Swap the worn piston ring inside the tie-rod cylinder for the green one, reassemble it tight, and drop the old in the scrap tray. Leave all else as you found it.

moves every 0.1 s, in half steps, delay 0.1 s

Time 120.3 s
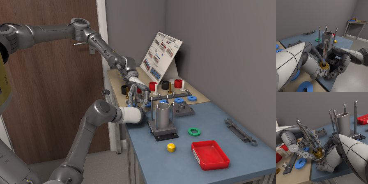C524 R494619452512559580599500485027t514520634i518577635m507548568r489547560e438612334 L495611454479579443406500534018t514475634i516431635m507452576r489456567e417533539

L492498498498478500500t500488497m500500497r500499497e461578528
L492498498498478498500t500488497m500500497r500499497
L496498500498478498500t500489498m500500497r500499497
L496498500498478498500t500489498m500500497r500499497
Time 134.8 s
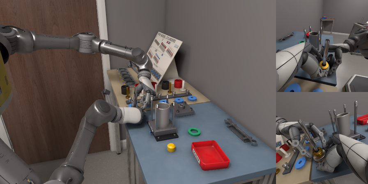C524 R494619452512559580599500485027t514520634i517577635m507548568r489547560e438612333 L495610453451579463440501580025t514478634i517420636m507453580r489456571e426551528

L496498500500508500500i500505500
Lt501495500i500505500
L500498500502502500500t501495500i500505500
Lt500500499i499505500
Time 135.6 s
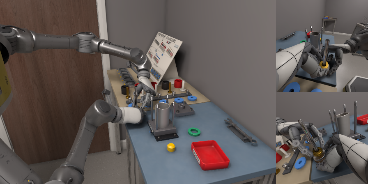C524 R494619452512558580599500485027t514520634i517578635m507548568r489547560e438612333 L495610454457579457429500570016t515472634i517427636m507453579r489456570e425551529

L492500504500434500500t501485497i501513497m500500497r500500497e464424544
L494498502500444498500t501486497m500500497r500500497
L494498500498462498500t501486497m500500497r500500497
Re500500500 L492500494496476500500t501485497i501512497m500500497r500500497e485502513
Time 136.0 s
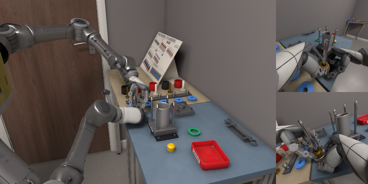C524 R494619452512559580599500485027t514520634i517578635m507548568r489547560e438612333 L495610454479579443406500534016t515472634i517428635m507453575r489456566e417535539

L494498496498478500500t501485497m500500497r500499497e458580532
L494498504500476498500t501485497m500500497r500499497
L496498502500476498500t501485496m500500497r500499497
L498498498498476500500t501486496m500500497r500499498
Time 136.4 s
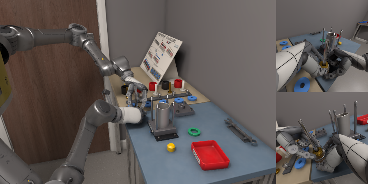C524 R494619452512559580599500485027t514520634i517578635m507548568r489547560e438613333 L494610454489579440402500518015t515471635i516427636m507453571r489455562e411543543

L496498498498478500500t501486496m500499498
L496500500500478498500t501486496m500499498r500498499
L496498498500478498500t501486497
L496498498498476500500t501486497
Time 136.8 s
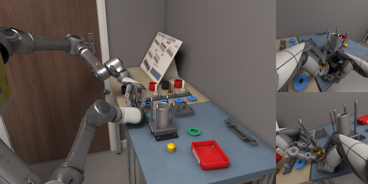C524 R494619452512559580599500485027t514520634i517578635m507548568r489547560e438612333 L494610454499579439400500502016t515472634i516427636m507452568r489454561e404556545

L494500496500450500500t501486497e473600477
L490500497500420500500t501485496
L490500497500412498500t501485496
L492500494500424498500t501488497i502510497e519588433
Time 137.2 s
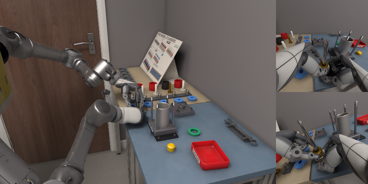C524 R494619452512559580599500485027t514520634i517578635m507548568r489547560e438612333 L493610455525579444409500459016t515472634i516428635m507452567r489453560e399576541

L496498494500454500500t500495499i501504499
L498498496500482500500t500500501i500499500
L498500498502496500500t500501500
L500500500502502500500i500499500
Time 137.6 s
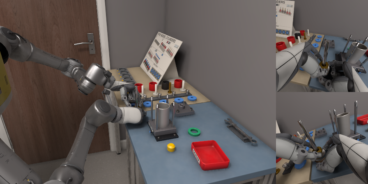C524 R494619452512559580599500485027t514520634i517578635m507548568r489547560e438612333 L493610454540578452424500435019t514474635i516427635m507452567r489453560e401588531

L502500500502526500500t500500499i500499500
L506500502502556500500t500501499i500497500
L506500502500582502500t499505499i500494500m500501503r500501503e489404567
L508498502500594502500m500501507r500501505
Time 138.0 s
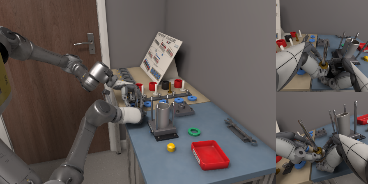C524 R494619452513559580599500485027t514520634i517578635m507548568r489547560e438612333 L494611454526579445409500458021t514475634i516425635m507452568r489453560e400583536

L508492504498574498500t500503500m500502508r500501506
L506490506496548498500m500501508r500501506
L502494502498536500500t500499500m500500506r500501505e534412504
L502496500500534500500r500502504
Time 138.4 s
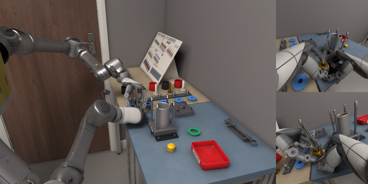C524 R494619452513559580599500485027t514520634i517578635m507548568r489547560e438612333 L494611454497579438400500506026t514479634i516420635m507454577r489455567e403561545

L502496500500532500500m500499502r500502503
L504496500502530500500e551412475
L506496502502532500500e539454476
L506496496502544500500e531534472
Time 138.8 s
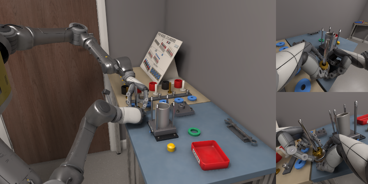C524 R494619452513559580599500485027t514520634i517578635m507548568r489547560e438612333 L495611454483579441404501529026t514479634i516420635m507453580r489457571e412542542

L504496492502556500500
L502496492500564502500
L502496492500566502500
L501496490500568500500
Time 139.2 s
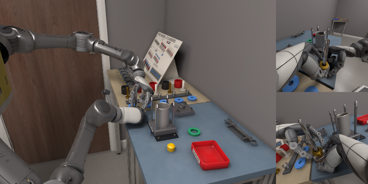C524 R494619452513559580599500485027t514520634i517578635m507548568r489547560e438612333 L495610454460579453424501565026t514479634i516420635m507453580r489457571e419551535

L502496492500550500500t501497500i500504500
L500498496502524502500t501496500i500505500
Li500505500
Lt501497501i500505500
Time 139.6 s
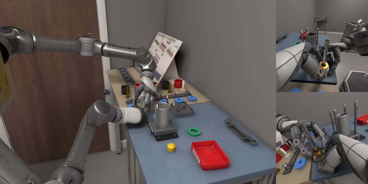C524 R494619452512558580599500485027t514520634i517578635m507548568r489547560e438612333 L495610453449579466446501584021t514476634i516424635m507453580r489457571e429556523

L498500500500502500500t501497501i500505500
Lt501497500i500505500
L496500500500478500500i500501500
L494500504502448500500t500495499i500505499e449484565
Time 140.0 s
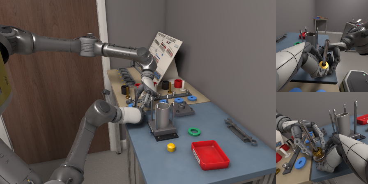C524 R494619452513558580599500485027t514520634i517578635m507548568r489547560e438612333 L495610453449579466445501584018t515474634i516427636m507453580r489457571e429556522

L493498510500434500500t501490498i501509498m500500497r500500497
L492498508500434500500t501486497i502514496
L492500504500436498500t501487497m500500496r500500497
L494500504500444498500t501486497i501514496m500500497r500500497e472430533
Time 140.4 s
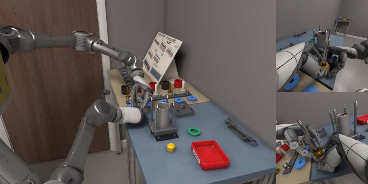C524 R494619452513559580599500485027t514520634i517578635m507548568r489547560e438612333 L495611454469579448414499550016t515473634i517429635m507453577r489457569e418550537

L492498502498456498500t501486497i501513497m500500497r500500497e481446521
L492498498496466498500t501486497i501512497m500500497r500500497e473510519
L490498495496468500500t501485497m500500497r500499497
L492498498498468500500t501485497m500500497r500499497
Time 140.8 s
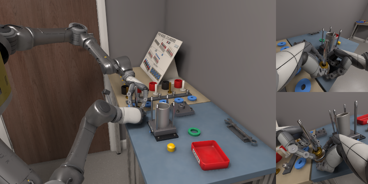C524 R494619452512559580599500485027t514520634i517578635m507548568r489547560e438612333 L495610454487579440402500522016t515473634i516429635m507453573r489457565e412542543

L494498500500468498500t501485497m500500497r500499497
Rt504524495i503474492 L494498498500468498500t501486496i502513496m500500497
L494500496500456498500t501486496m500499497r500499498
L492502496500432500500t501486496e473618471
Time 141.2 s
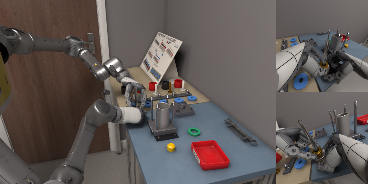C524 R494619452512559580599500485027t514520634i517578635m507548568r489547560e438612333 L494610454502579439400500497016t515472634i516428635m507453570r489456562e403559545

L490500497498414500500t501486497r500499499e488622451
L490498497498414498500t501486497r500498499e507604438
L492496496500434498500t501486497
L496498496502466498500t501486497
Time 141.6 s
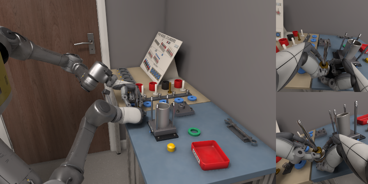C524 R494619452513559580599500485027t514520634i517577635m507548568r489547560e438612333 L493610455535578449418499443017t515473634i516429635m507452568r489454560e400582537

Lt501486497
Lt501486497
Lt501485497i502512497
R498498498 L500498498500500500500t501485497
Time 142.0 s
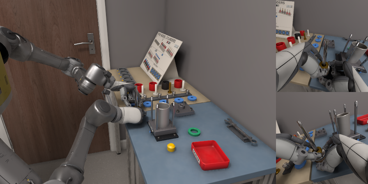C524 R494619452512559580599500485027t514520634i517577635m507548568r489547560e438612333 L493610455540578453423500436017t515473634i516429635m507452568r489453560e402587532

Lt501485497
Lt501485497
Lt501485496
Lt501485496
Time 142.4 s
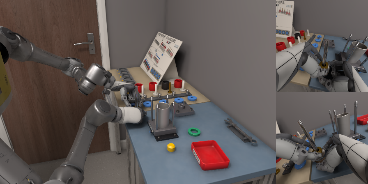C524 R494619452513559580599500485027t514520634i517577635m507548568r489547560e438612333 L494610454540578453423500436017t515473634i517429635m507452568r489453560e402587532

Lt501485496
Lt501486497
Lt501486497
Lt501486497
Rt502514498i501485497 Lt500492498i500507498
Rt500501500i500499500 Lt500499500i500501500
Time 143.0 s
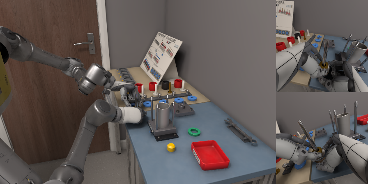C524 R494619452513559580599500485027t514520634i517577635m507548568r489547560e438612333 L494610454540578453423500436017t515473634i517429635m507452568r489453560e402587532

Rt500499500i500501500 Lt500501500i500499500
hold
Rt500499500i501500500 Li500499500
Rt500499500i501500500 Lt500501500i500499500
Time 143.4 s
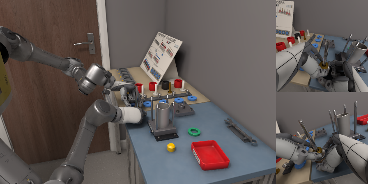C524 R494619452513559580599500485030t513518634i516580635m507548568r489547560e438612333 L494610454540578453423500436020t514475634i517427635m507452568r489453560e402587532

Rt499495500i500504500 Lt499504500i500495500
Rt499494500i499507500m500499505r500498505 Lt499507499i500492500m500501505r500502505
Rm500498508 Lt499505500m500502508r500503507
Ri499503500m500498508r500499506 Lt500502500m500501509r500502508
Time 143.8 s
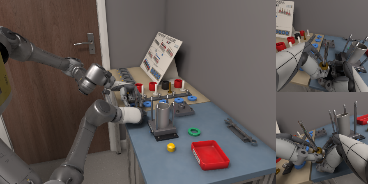C524 R494619452513559580599500485035t513516634i516585636m507548570r489545563e438612333 L494610454540578453423500436027t514480634i516421635m507452571r489454562e402587532

Rm500500507r500499506 Li500498500m499500507r500501506
Rr500499505 Lt500499500r500501504
R498498496496500500500t499493500i500503500m500501503r500499504 L498498500500504500500t500501500i500497500r500501503
R497496484488498501500 L500498500500512500500t499505500i500494500m500500501
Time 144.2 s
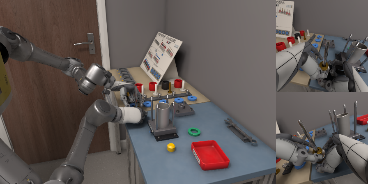C524 R494619451512559580599500485036t513514634i516586635m507547579r489544570e438612333 L494610454540578452423500436029t513481634i516418635m506453579r489456570e402587532

R497494474478496503500t499493500m500500501 L502500500500520500500t499507500i500493500
R496488464470494503500 L502500500500528500500i500494500
R494486464470494503500t500499500 L502500502500534500500
R497486470474496501500t500503500 L502498502500536500500
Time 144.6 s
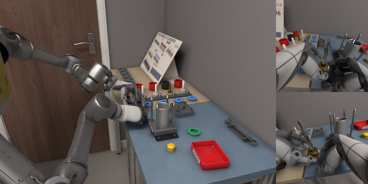C524 R493618445509572569599500488045t511507634i516589635m507547580r489544571e444607330 L494611454531579447414500450039t512487634i516411635m506453580r489457571e400583536

R497490480482496501500t501505500e530468495 L502500502500536500500e497452528
L502500502500536500500
L504498500500536500500
L504498500500536500500
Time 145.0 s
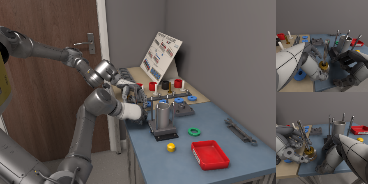C524 R493617441507579561599499490041t512511634i516589635m507547580r489544571e449601328 L494611454516579441403500475040t512488634i516410635m506453580r489457571e400574541

L502500500500536500500
L502500500498536500500
L502502502500532500500
L502502502500524500500
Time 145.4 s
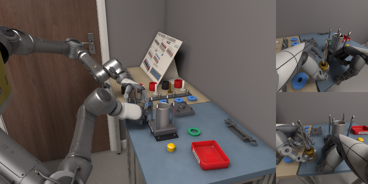C524 R493617441507579561599499490040t512512634i516589635m507547580r489544571e449601328 L495611454500579438400500501040t512488634i516410635m506453580r489457571e403562544

L502506502500514500500
L500512500500506500500
L498514498
hold
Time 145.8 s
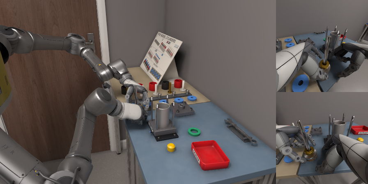C524 R493617441507579561599499490040t512512634i516589635m507547580r489544571e449601328 L495614454494579438401501510040t512488634i516410635m506453580r489457571e406556544

hold
hold
L498500498
L496500496t501497500i500502500
Lt501494500i500505500
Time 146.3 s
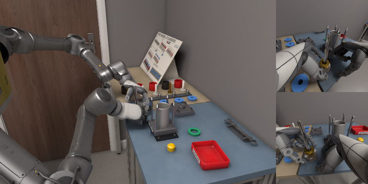C524 R493617441507579561599499490040t512512634i516589635m507547580r489544571e449601328 L495615454494579438401500510040t512488634i516410635m506453580r489457571e406557544

hold
Lt501498500i500505500
Lt500499500i500505500
Lt500504500i500505500
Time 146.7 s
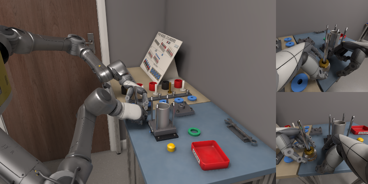C524 R493617441507579561599499490040t512512634i516589635m507547580r489544571e449601328 L495615454494579439401500510032t513483634i516416635m506453580r489457571e406557544

Li500505500
Li500505500
Li500505500
Li500505500
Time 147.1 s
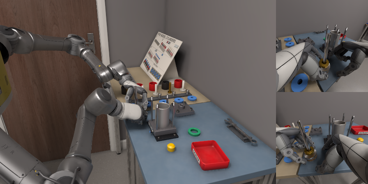C524 R493617441507579561599499490040t512512634i516589635m507547580r489544571e449601328 L495615454494579438401500510033t513486634i517422635m507453580r489457571e406557544

Li500502500
Lt500495499i500504499r500500499
Lt501490499i501508498m500500497r500500497
Lt501487499i501511498
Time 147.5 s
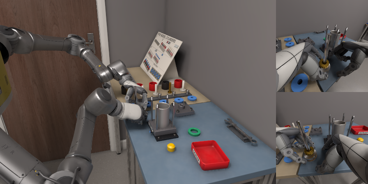C524 R493617441507579561599499490040t512512634i516589635m507547580r489544571e449601328 L495615454494579438401500510030t513485634i517424635m507453580r489457571e406557544

Lt500489499i501510498m500500496r500500497
Lt501488499i501512498m500500497r500500497
L498496498t501489499m500500497r500500497
L498490498t500489499m500500497r500500497
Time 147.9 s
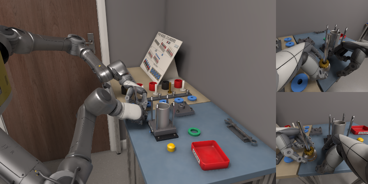C524 R493617441507579561599499490040t512512634i516589635m507547580r489544571e449601328 L495615454494579438401500510028t513483634i517425635m507453575r489457567e406557544

L498484498t500488498i501512497m500500497r500499497e506478502
L498480498t500488498m500500497r500499497e510476500
L498482498t500488498m500500497r500499497e506484500
L498488498t500488499m500500497e506492498
